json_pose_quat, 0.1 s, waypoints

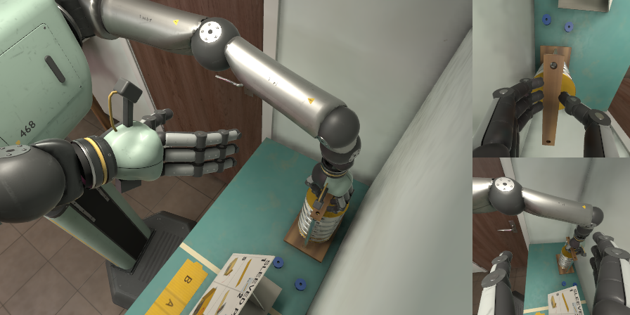R 472 0 648, 35 82 -45, 93 -33 12, 126, tips 0 -75 145, 23 74 147, 0 74 147, -23 74 147. L 717 154 293, 7 5 -100, -96 26 -5, 22, tips 0 21 144, 23 -20 146, 0 -19 146, -23 -19 146. Base. Camera 657 -249 988, -25 53 -81, 94 35 -6
{"right": {"position": [0.472, 0.000, 0.648], "rotation": [0.258, -0.676, -0.516, -0.458], "gripper": 0.126, "thumb": [0.000, -0.075, 0.145], "index": [0.023, 0.074, 0.147], "middle": [0.000, 0.074, 0.147], "ring": [-0.023, 0.074, 0.147]}, "left": {"position": [0.717, 0.154, 0.293], "rotation": [0.040, -0.606, 0.794, -0.001], "gripper": 0.022, "thumb": [0.000, 0.021, 0.144], "index": [0.023, -0.020, 0.146], "middle": [0.000, -0.019, 0.146], "ring": [-0.023, -0.019, 0.146]}, "base": [0.000, 0.000, 0.000]}

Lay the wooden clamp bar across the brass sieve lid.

{"right": {"position": [0.472, -0.001, 0.647], "rotation": [0.257, -0.676, -0.517, -0.458]}, "left": {"position": [0.715, 0.155, 0.294], "rotation": [0.033, -0.607, 0.794, -0.003], "gripper": 0.007, "thumb": [0.000, -0.003, 0.134], "index": [0.023, -0.005, 0.141], "middle": [0.000, -0.005, 0.141], "ring": [-0.023, -0.004, 0.141]}}
